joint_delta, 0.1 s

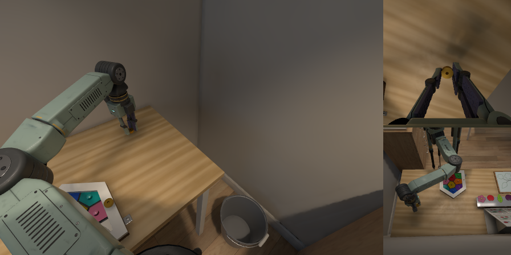R joints -44 97 82 83 85 99 -80, 806 29 75, 1 1 -100, 65 -76 0, 23. Torso joints 575. Base. Camera 234 -31 532, 70 -27 -66, -36 -93 0

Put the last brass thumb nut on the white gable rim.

R413513488587467507359489 B500500500
